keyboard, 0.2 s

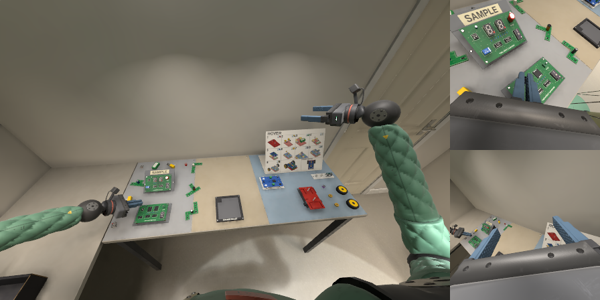R 362 308 575, -66 34 67, 72 1 70, 110. L -457 748 408, 55 65 52, 69 0 -73, 5. Base. Camera 841, 0 67 74, 100 0 0

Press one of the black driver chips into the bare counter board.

L> d7 f5 s9 k2 e8 j2 x5
